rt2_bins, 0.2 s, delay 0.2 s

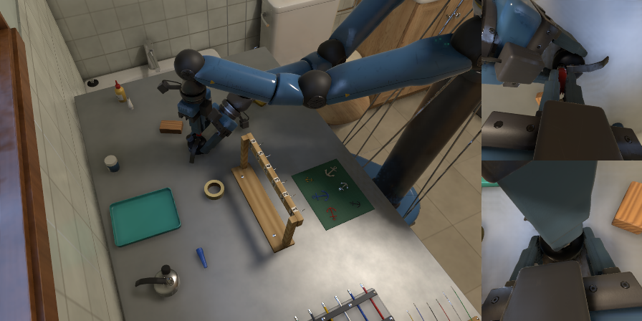R 724 201 20, 67 46 -58, 56 -83 -1, 59. L 723 196 82, -1 0 -100, 47 89 0, 11. Base. Camera 603 865 831, -1 -59 -81, -100 -1 2

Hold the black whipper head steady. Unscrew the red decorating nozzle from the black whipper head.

0 128 128 128 128 128 128 122 128 128 128 128 128 128 198 128 128 128
